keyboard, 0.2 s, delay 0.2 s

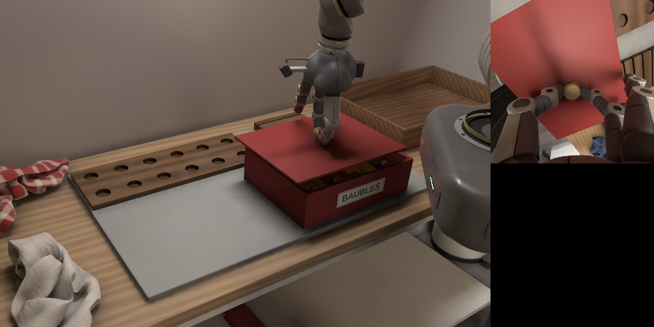R 176 469 987, -1 100 9, -10 -9 99, 24, tips 0 -26 175, 30 100 175, 0 21 178, -30 107 171. Base. Camera 628, 2 49 87, 100 -3 0

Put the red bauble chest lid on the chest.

> d4 f8 w3 x15
